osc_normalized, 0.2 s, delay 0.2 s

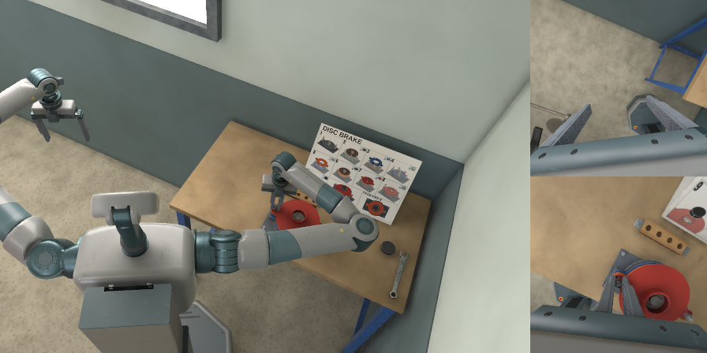R 382 -445 98, -2 1 -100, -18 -98 0, 16. L 595 324 269, 0 0 -100, 0 -100 0, 128. Base. Camera -465 -218 1442, 59 -12 -80, -8 -99 8

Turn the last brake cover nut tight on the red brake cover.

[-0.002, -0.001, 0.000, 0.001, -0.002, 0.265, 0.88, 0.000, 0.000, 0.000, 0.000, 0.000, 0.000, -1.00, 0.000, 0.000, 0.000]
